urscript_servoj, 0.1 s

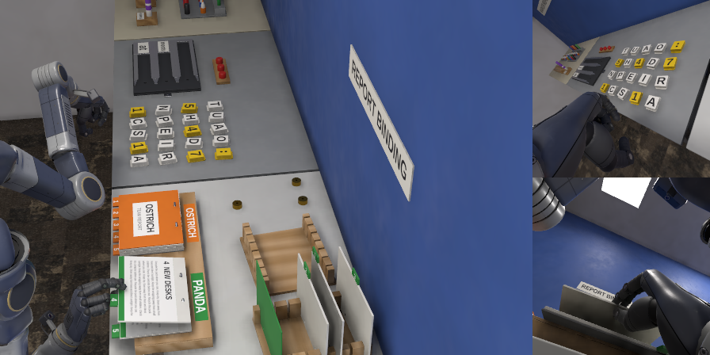R joints -42 -6 -29 64 -140 -102 126, 315 17 937, 99 1 15, -15 -3 99, 0, tips 15 40 124, 24 53 126, 7 54 125, -10 43 56, -22 42 51. L joints 17 49 50 98 -19 -96 -35, 400 559 997, 0 -1 -100, -76 -65 0, 17, tips 17 -24 106, 17 -70 107, 6 -44 74, -10 -40 66, -22 -40 59. Torso joints 610. Base. Camera 104 -1282 2135, 32 75 -58, 92 -39 0
servoj([-0.7387, -0.1122, -0.5078, 1.1156, -2.4472, -1.7864, 2.1937]) # right
rq_move(255) # right
set_thumb([0.015, 0.040, 0.124]) # right
set_index([0.024, 0.053, 0.126]) # right
set_middle([0.007, 0.054, 0.125]) # right
set_ring([-0.010, 0.043, 0.056]) # right
set_little([-0.022, 0.042, 0.051]) # right
servoj([0.2983, 0.8487, 0.8672, 1.7092, -0.3377, -1.6754, -0.6058]) # left
rq_move(209) # left
set_thumb([0.017, -0.024, 0.106]) # left
set_index([0.017, -0.070, 0.107]) # left
set_middle([0.006, -0.044, 0.074]) # left
set_ring([-0.010, -0.040, 0.066]) # left
set_little([-0.022, -0.040, 0.059]) # left
set_torso([0.610])
set_base([0.000, 0.000, 0.0000])

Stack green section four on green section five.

servoj([-0.7404, -0.0961, -0.5135, 1.0719, -2.4334, -1.8110, 2.2111]) # right
rq_move(254) # right
set_thumb([0.016, 0.061, 0.114]) # right
set_index([0.021, 0.040, 0.120]) # right
set_middle([0.005, 0.042, 0.118]) # right
set_ring([-0.010, 0.044, 0.056]) # right
set_little([-0.021, 0.042, 0.051]) # right
set_thumb([0.017, -0.025, 0.106]) # left
set_index([0.017, -0.069, 0.107]) # left
set_middle([0.006, -0.044, 0.073]) # left
set_ring([-0.010, -0.040, 0.065]) # left
set_base([0.000, 0.000, 0.0001])
